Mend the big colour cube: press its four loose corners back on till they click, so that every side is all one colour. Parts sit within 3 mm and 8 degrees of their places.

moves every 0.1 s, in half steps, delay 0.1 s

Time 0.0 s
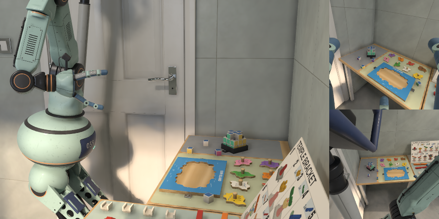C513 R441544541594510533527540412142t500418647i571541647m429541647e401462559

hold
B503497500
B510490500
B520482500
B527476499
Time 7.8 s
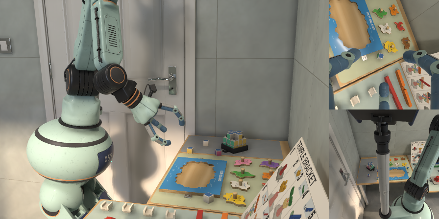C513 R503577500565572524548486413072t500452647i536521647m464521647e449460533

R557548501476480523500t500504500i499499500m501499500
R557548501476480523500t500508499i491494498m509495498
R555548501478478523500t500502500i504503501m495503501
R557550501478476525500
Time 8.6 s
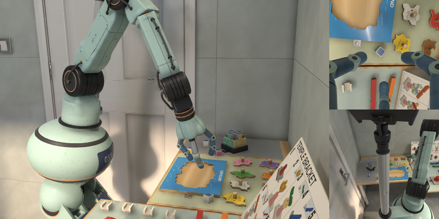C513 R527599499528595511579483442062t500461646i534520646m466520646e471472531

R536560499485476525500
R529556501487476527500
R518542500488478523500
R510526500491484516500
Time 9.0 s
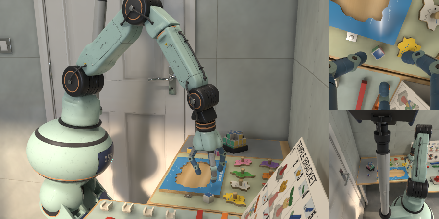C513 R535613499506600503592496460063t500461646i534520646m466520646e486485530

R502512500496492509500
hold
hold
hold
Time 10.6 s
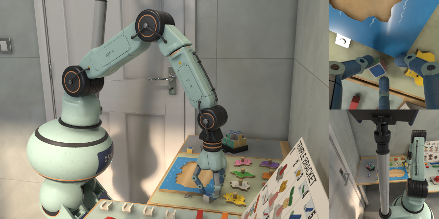C513 R535628499500600500594500465037t500474646i523513646m477513646e492495528

Rt500504500i496498500m504498500
Rt500504500i496498500m504498500
Rt500504500i496498500m504497500
Rt500499500i496498500m500499500
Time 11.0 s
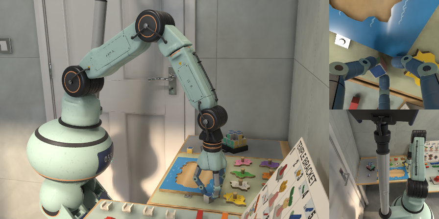C513 R535628499500600500594500465027t500478646i518510646m481512647e492495528

Ri496498500m499500500
Ri496498500
Ri496497500
Ri496497500
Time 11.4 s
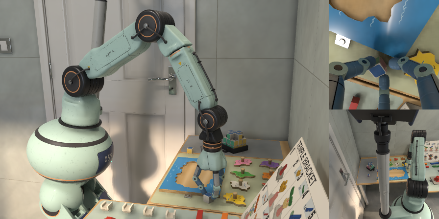C513 R535628499500600500594500465026t500477646i514508647m480512647e492495528

Ri496497500
Ri496498500
Ri495498500
Ri495498500
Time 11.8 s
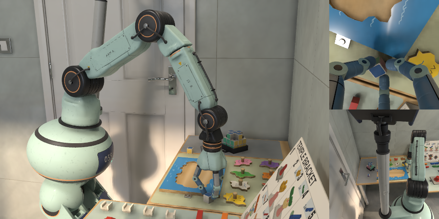C513 R535628499500600500594500465022t500477646i510506647m480512647e492495528

R500498500i495497500
R500482500i499499499m502499499
R501462504500498500500t500505498i495497496m507496497
R504446522500492500500t500504501i498499500m504497500
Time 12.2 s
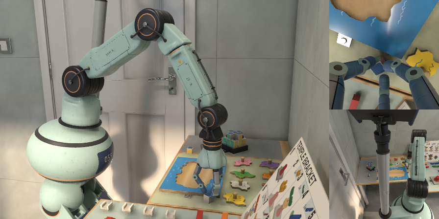C513 R535625499500600500594500466018t500477646i505503646m481511646e492494529

R510442543500484500500m503498501
R518458570498476500500t500502501i500500502m502499501
R522476590498470500500t500505500m504498500
R526484601500466500500t500506500m505497500
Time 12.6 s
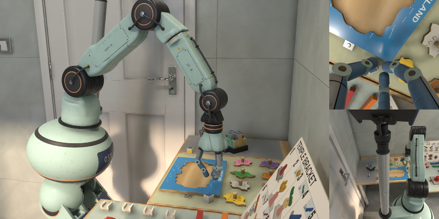C513 R538615511500600499598499479011t500481647i504502647m485509647e489486536

R526486601500466500500t500505500
R526486601500468500500t500505500m504497500
R524488603500466500500t500506500m505497500
R524488601500466500500m505497500
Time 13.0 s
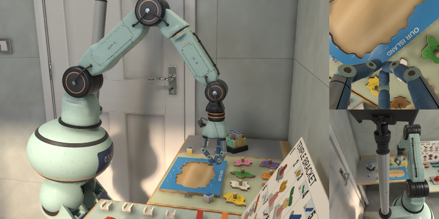C513 R544612533501600499600499504003t500488647i504502647m490506647e490482547

R526486601498468500500t500506500m505497500
R526486603498468500500t500503499i498499499m503498499
R524486603500466500500t500505497i494496496m507496496
R526486601500466500500t500505497i494496496m507496496
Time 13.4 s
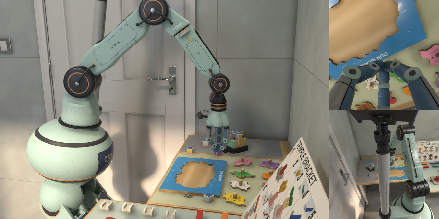C513 R550609555501600497596500529000t500491648i505504648m492504648e491481558

R526486601500468500500
R526486603500466500500t500505498
R524486603500466500500
R524488601500468500500
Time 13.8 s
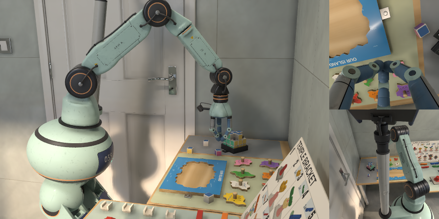C513 R556606577502600496585501552000t500492647i505503647m492504647e493482569

R525490599498468500500i495496497
R526494601498466500500
R524500601500466500500t500504498m506497497
R523504597500466500500i495497497
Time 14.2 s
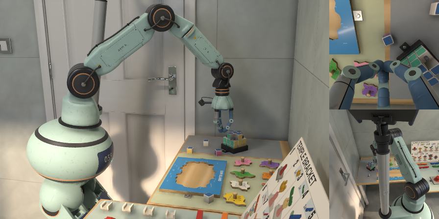C513 R561604599502600495570502571000t500492647i505503647m492504647e495486580

R524506591498468500500
R519506574500474500500m505497497
R512506551500480500500
R507502525
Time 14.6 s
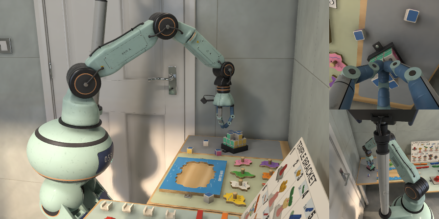C513 R566605616502600495553503585000t500492647i505503647m492503647e498494590

hold
Ri496497497
hold
R499502496502500498500t500503498
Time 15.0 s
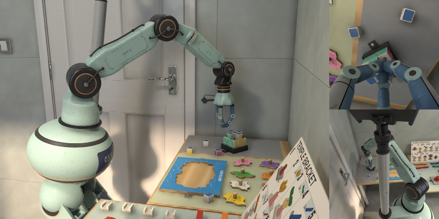C513 R566606618503600495551503586000t500492647i505503647m492503647e498496592

R494502479505498493500t500496499i503501499m498501498
R485502456508496488500t500483500i516509501m486508500
R478500427508496486500t500476500i525514500m478513500
R471502406505496485500t500478500m479513500
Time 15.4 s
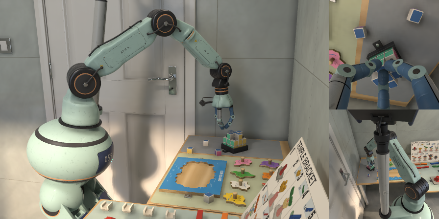C513 R565606612509600499549497587015t500482647i512507647m487506646e496491588

R469504394503496485500m487508500
R469506392502496489500
R469510394500496492500t500499500
R470512400497496494500
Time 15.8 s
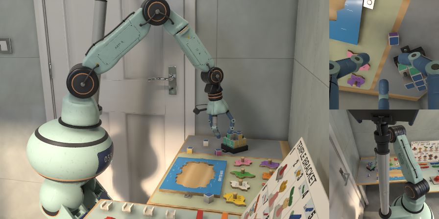C513 R558607590518598502545490589053t500465646i530517647m470516647e491481576

R471516402t500501500i499500500m501501500
R473516401496498501500i499500500
R472518399494496501500
R473516401494496501500
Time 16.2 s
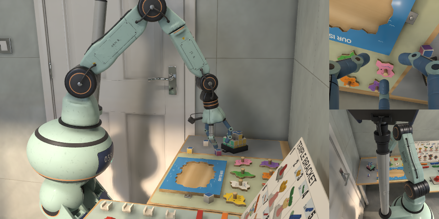C513 R551610568520598500543491590052t500466647i529517647m471517647e489478566

R471516402494496501500
R471516402494496503500
R472516399494498503500
R473516401494498501500
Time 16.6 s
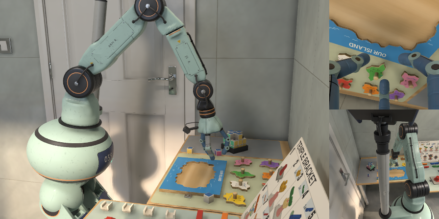C513 R544614544519598497540495591052t500466647i529517647m471517647e488478554

R473518401494496503500
R473518401497496507500
R473516401498496511500
R473516401500496512500
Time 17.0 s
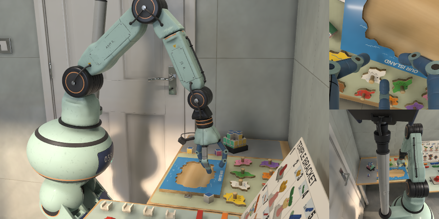C513 R538618525516599495538498593052t500466647i529517647m471517647e488480546

R473516401503496514500
R475516405503496514500
R481512424505498513500
R486508448505498513500
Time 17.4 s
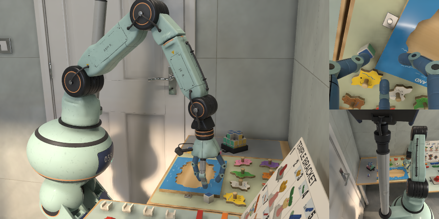C513 R532621504506600498535500594052t500466647i529517647m471517647e488485534

R492504471
R496502491501500504500
hold
hold
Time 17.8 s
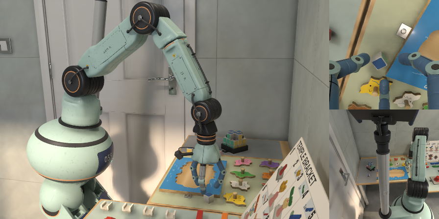C513 R531622499500600501535499594052t500466647i529517647m471517647e488489529

R500510502t500505500i496497500m504497500
R503520504
R503526504t500505500i496497500m504497500
R500524502t500505500i496497500m504497500
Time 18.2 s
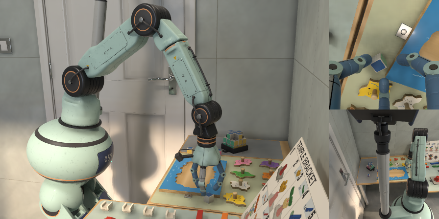C513 R531625500500600500535499594044t500470646i526515647m474515647e489490529

R500518500t500505500i496498500m504497500
R500512500t500505500i496498500m504497500
Rt500505500i495498500m505498500
Rt500505500i496498500m505498500
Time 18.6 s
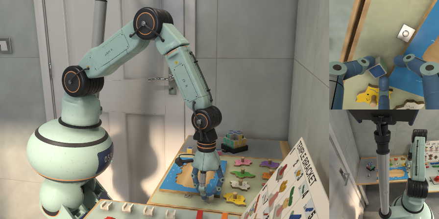C513 R531628500500600500535499594034t500476646i522513647m478512647e491493528

Rt500505500i496497500m505498500
Rt500502500i496497500m502499500
Rt500499500i496497500m500499500
Ri495498500
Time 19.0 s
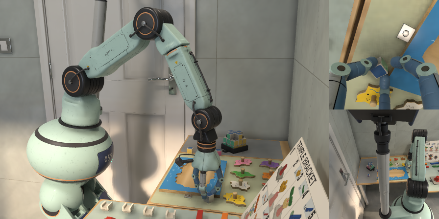C513 R531628500500600500535499594026t500479647i517509647m481512647e491493528

Ri495498500
Ri495498500
Ri495497500
Ri495497500
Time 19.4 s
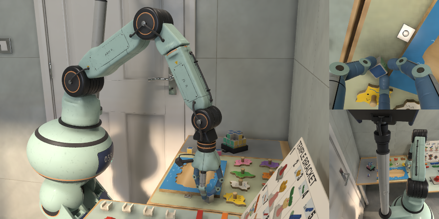C513 R531628500500600500535499594023t500478647i511507647m481512647e491493528

Ri495497500
Ri495497500
Ri495497499
Rt500504498i496497497m506496497
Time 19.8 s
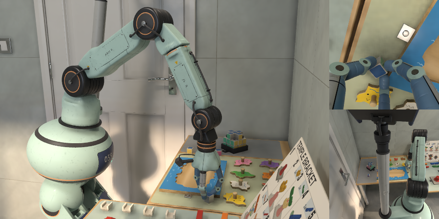C513 R531628500500600500535499594019t500478647i506504647m481511647e491493528

Rt500508497i493496494m510494495
Rt500508497i494496495m511494495
R500496500m509495496
R500480500
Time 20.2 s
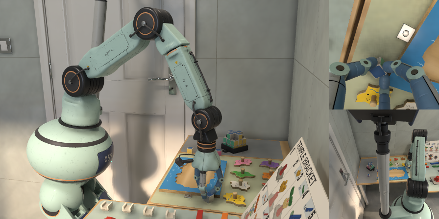C513 R531628500500600500535500594015t500479646i505503645m483511646e491493528

R501460504500498500500m508494496
R507446525500492500500t500507497i494497496m508493496
R512444542500486500500
R508464533500488500500t500508497m509493496
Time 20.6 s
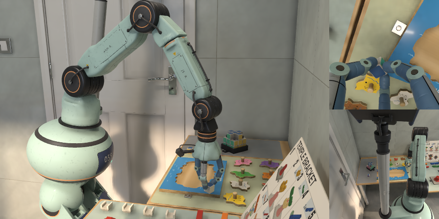C513 R532619503501600500531500595015t500479646i505503645m483511646e488488531

Ri493496496
hold
Rt500508497m510492495
R504498507502498500500
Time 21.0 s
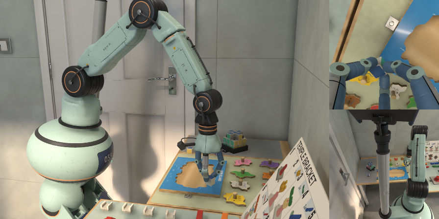C513 R533616506501600500527500596015t500479646i505503645m483511646e487484534

R513494544502484500500
R524488583500470500500
R530486602500466498500
R531486608502464498500
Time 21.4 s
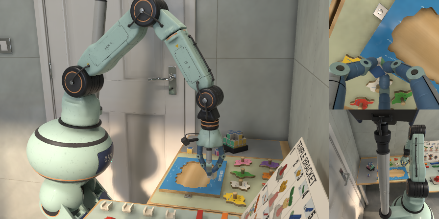C513 R537614518501600501513499599015t500479646i505503645m483511646e488483539

R531486606502462498500
R531484606502464498500t500509496
R529486606502464498500t500510496m511491494
R529486606502464498500i492496496
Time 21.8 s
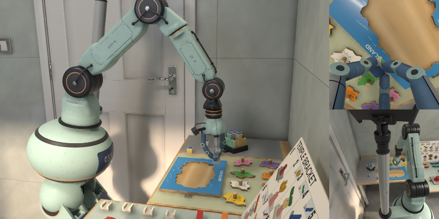C513 R543611541502600501486499599015t500480646i505503645m483511646e489480550

R531486606502464498500
R531484606502462498500
R531486604500464498500
R531486606500464498500
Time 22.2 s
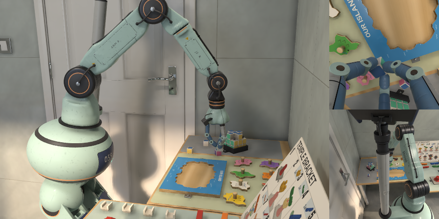C513 R550608564503600502459499591015t500480646i505503646m483511646e491480561

R529486608502462498500
R531486606502462498500
R531488606502464498500
R529492604502464498500
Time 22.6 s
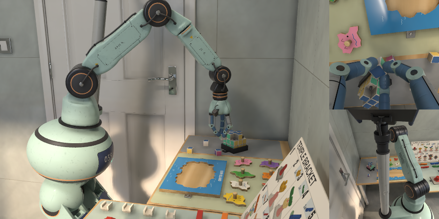C513 R557605587504600502435501576015t500480646i505503646m483511646e492482572

R530500602500464498500
R529506598500464498500
R524508579502470498500
R515506554502478498500
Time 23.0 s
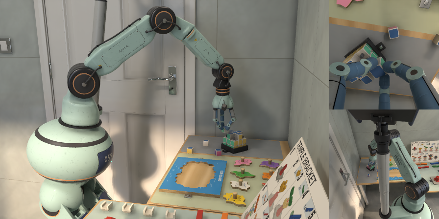C513 R564605609504600503418502557015t500480646i505503646m483511646e496489583

R507502527
hold
R500500500502500498500
hold
